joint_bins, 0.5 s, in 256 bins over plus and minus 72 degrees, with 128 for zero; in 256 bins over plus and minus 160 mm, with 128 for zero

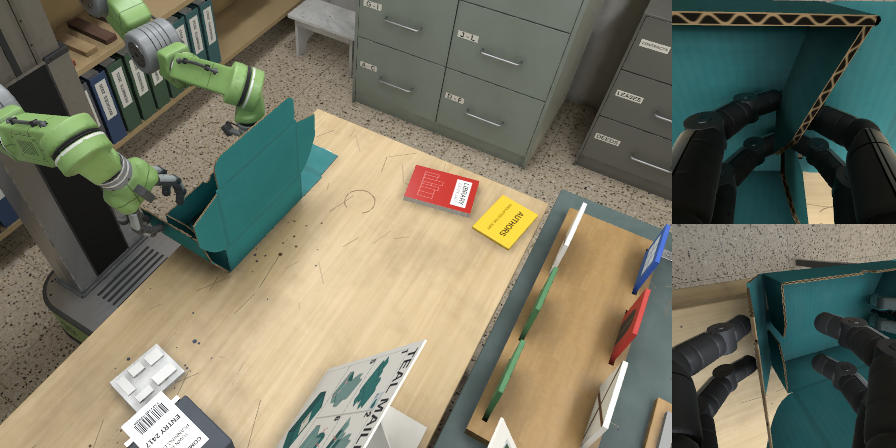R joints 4 -22 91 45 84 -147 -21, 484 -133 139, 2 38 -92, 6 92 38, 46, tips 18 -32 147, 18 31 147, -18 31 146, -18 -31 146. L joints -11 -7 58 55 42 -124 -39, 535 111 19, 11 0 -99, 6 100 1, 0, tips 18 5 146, 18 -8 146, -18 -5 145, -18 10 147. Torso joints 739. Base. Camera 1109 -557 934, -32 55 -77, 85 52 1

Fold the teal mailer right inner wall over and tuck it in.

109 138 121 126 116 141 135 91 128 128 128 128 128 128 128 128 128 128 128 128 128 128 128 128 128 128 128 0 128 128 128 128 128 128 128 128 128 128 128 128 128 128 128 128
